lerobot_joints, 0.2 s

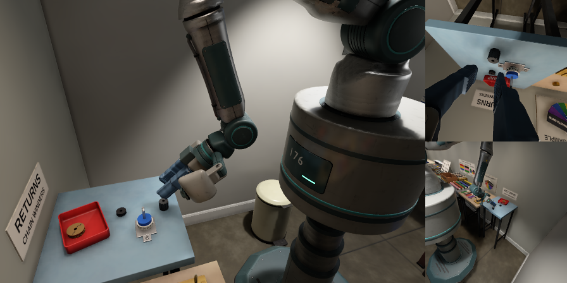R joints 15 63 137 -1 -67 1, 485 -123 72, 70 -18 -69, 26 96 1, 37. Torso joints 247. Base. Camera 580 373 496, -36 -80 -49, -92 40 3
{"j1.pos": 15.5, "j2.pos": 63.4, "j3.pos": 136.6, "j4.pos": -0.6, "j5.pos": -66.7, "j6.pos": 0.7, "grip.pos": 42, "t1.pos": 246.9, "forward.pos": 0.0, "left.pos": 0.0, "turn_left.pos": 0.0}

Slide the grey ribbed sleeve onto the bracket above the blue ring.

{"j1.pos": 15.5, "j2.pos": 66.9, "j3.pos": 132.9, "j4.pos": -0.7, "j5.pos": -66.3, "j6.pos": 0.7, "grip.pos": 42, "t1.pos": 246.8, "forward.pos": 0.0, "left.pos": 0.0, "turn_left.pos": 0.0}
